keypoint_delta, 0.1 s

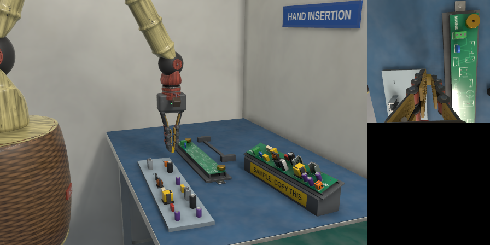R -46 407 1257, -1 100 -1, 96 1 28, 9. Base. Camera 466, 0 25 97, 100 2 0

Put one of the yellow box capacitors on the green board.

R534498531509500502491500498 B500500500
